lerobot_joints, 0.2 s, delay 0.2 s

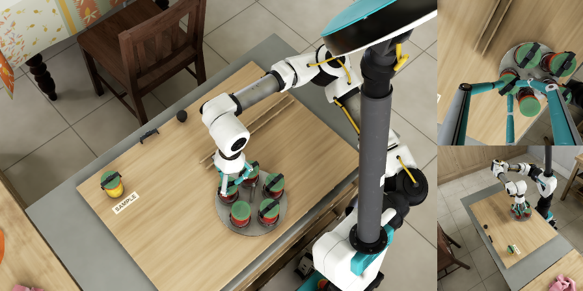R joints 128 14 -90 97 -69 92 82, 467 91 122, -1 0 -100, -100 -3 1, 31, tips 0 -22 199, 19 11 199, -19 11 199. Torso joints 148. Base. Camera 33 515 1461, 36 -32 -88, -67 -75 0
{"j1.pos": 127.7, "j2.pos": 13.9, "j3.pos": -90.4, "j4.pos": 97.2, "j5.pos": -68.8, "j6.pos": 92.4, "j7.pos": 81.8, "grip.pos": 18, "thumb_x.pos": 0.0, "thumb_y.pos": -21.9, "thumb_z.pos": 199.3, "index_x.pos": 19.0, "index_y.pos": 10.6, "index_z.pos": 199.1, "middle_x.pos": -18.7, "middle_y.pos": 11.3, "middle_z.pos": 199.4, "t1.pos": 148.3, "forward.pos": 0.0, "left.pos": 0.0, "turn_left.pos": 0.0}

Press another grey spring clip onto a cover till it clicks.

{"j1.pos": 128.7, "j2.pos": 13.9, "j3.pos": -89.6, "j4.pos": 96.4, "j5.pos": -68.0, "j6.pos": 93.3, "j7.pos": 81.4, "grip.pos": 18, "thumb_x.pos": 0.0, "thumb_y.pos": -21.1, "thumb_z.pos": 199.2, "index_x.pos": 19.0, "index_y.pos": 10.4, "index_z.pos": 199.0, "middle_x.pos": -18.5, "middle_y.pos": 11.4, "middle_z.pos": 199.3, "t1.pos": 148.3, "forward.pos": 0.0, "left.pos": 0.1, "turn_left.pos": 0.0}
